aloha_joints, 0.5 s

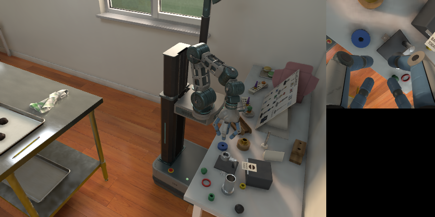R joints 69 -53 -24 138 19 57 49, 320 -289 148, 7 -21 -98, 12 -97 21, 45, tips 0 -32 157, 32 0 157, 0 32 157, -32 0 158. Torso joints 539. Base. Camera 542 -1236 1017, -43 67 -61, 84 55 0
[1.208, -0.923, -0.419, 2.406, 0.339, 1.002, 0.857, 0.28, 0.000, -0.032, 0.157, 0.032, 0.000, 0.157, 0.000, 0.032, 0.157, -0.032, 0.000, 0.158, 0.539, 0.000, 0.000, 0.000]

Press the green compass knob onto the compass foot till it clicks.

[1.442, -0.736, -0.260, 2.455, 0.190, 0.572, 0.736, 0.28, 0.000, -0.032, 0.157, 0.032, 0.000, 0.157, 0.000, 0.032, 0.157, -0.032, 0.000, 0.157, 0.539, 0.000, 0.000, 0.000]
